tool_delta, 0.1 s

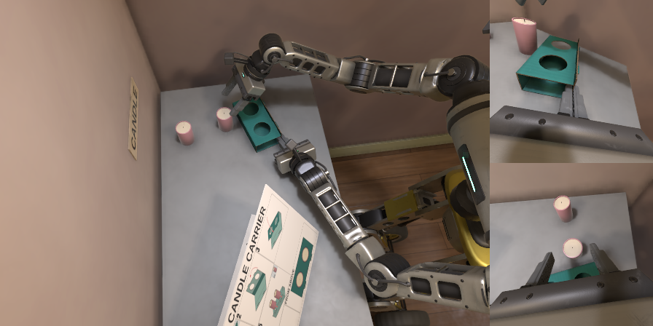R -85 876 666, -58 79 -19, -32 -1 95, 68. L 64 975 596, -37 36 85, 91 -2 41, 1. Base. Camera 994, -4 88 47, 100 5 0

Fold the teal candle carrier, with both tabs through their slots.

R500500500 L498499500500500501512 B500500500
